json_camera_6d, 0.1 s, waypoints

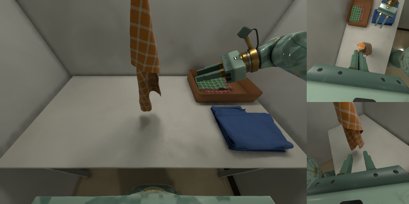R 177 -101 386, -81 16 56, 30 -71 63, 33. L -68 -310 212, 44 33 84, 6 92 -39, 3. Base. Head 0 49. Camera 552, 0 -66 -75
{"right": {"position": [0.177, -0.101, 0.386], "rotation": [-0.503, -0.682, -0.531, 0.301, -0.715, 0.631], "gripper": 0.033}, "left": {"position": [-0.068, -0.310, 0.212], "rotation": [0.898, -0.221, -0.380, 0.061, 0.919, -0.390], "gripper": 0.003}, "base": [0.000, 0.000, 0.000], "head": [-0.001, 0.850]}

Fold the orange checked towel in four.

{"right": {"position": [0.178, -0.101, 0.386], "rotation": [-0.506, -0.679, -0.532, 0.299, -0.716, 0.631], "gripper": 0.033}, "left": {"position": [-0.067, -0.309, 0.212], "rotation": [0.898, -0.220, -0.381, 0.061, 0.919, -0.389], "gripper": 0.006}, "base": [-0.001, -0.001, 0.000], "head": [0.003, 0.851]}
